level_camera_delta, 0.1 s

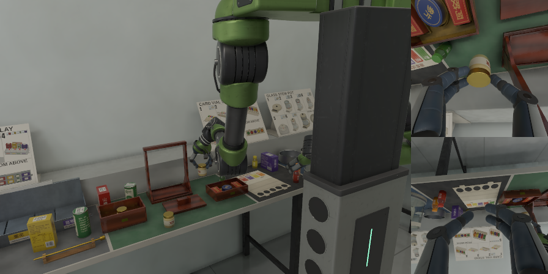R 370 498 1169, -34 71 62, -88 0 -48, 20, tips 0 -19 146, 12 18 147, -12 18 147. L -41 529 1335, -5 94 34, -99 0 -15, 34, tips 0 26 145, 12 -25 147, -12 -25 146. Base. Camera 664, -1 27 96, 100 4 0

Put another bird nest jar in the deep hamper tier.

R500500500500500500501t500500499i500500500m500501500 L471457446500481500485t500485495i500513496m500512497 B500500500
